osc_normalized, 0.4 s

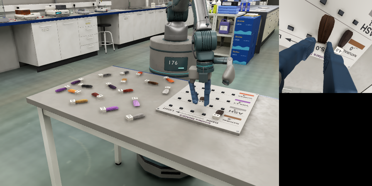R 730 69 67, 4 9 -100, 33 94 10, 25. Base. Camera 1616 -144 478, -92 -6 -39, -6 100 0

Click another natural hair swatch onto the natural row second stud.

[0.088, 0.083, -0.137, 0.006, 0.000, -0.229, 1.00, 0.000, 0.000, 0.000]
